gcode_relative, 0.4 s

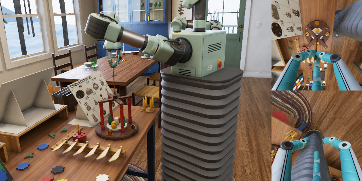R 388 -351 356, 0 0 -100, -90 -43 0, 44, tips 0 -30 146, 26 15 147, -26 15 147. L 387 284 401, 2 -1 -100, -59 -80 0, 0, tips 0 6 146, 10 -5 146, -6 -4 146. Base. Camera -618 1187 672, 65 -70 -30, -74 -67 -3

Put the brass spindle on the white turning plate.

T1 G91 G1 X0.0 Y0.0 Z0.0 A0.0 B0.0 C0.0 S44.0
T2 G91 G1 X-0.9 Y-1.8 Z-66.5 A0.7 B-0.5 C0.0 S0.0
